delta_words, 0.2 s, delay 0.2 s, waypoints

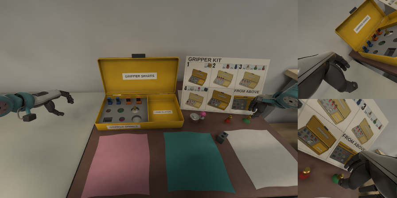R 520 427 384, 1 100 0, 44 0 90, 36, tips 15 21 125, 21 72 126, 4 73 125. L -387 379 374, 7 96 26, -26 27 -93, 50, tips 15 -14 125, 21 -79 126, 4 -80 126. Base. Head -14 41. Camera 496, 0 66 75, 100 0 0

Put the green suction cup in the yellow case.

R down 12 near 1 ccw 1 close 1t500500500i500500500m500500500 L right 0 close 1t500500500i500500500m500500500 B500499500 E499500
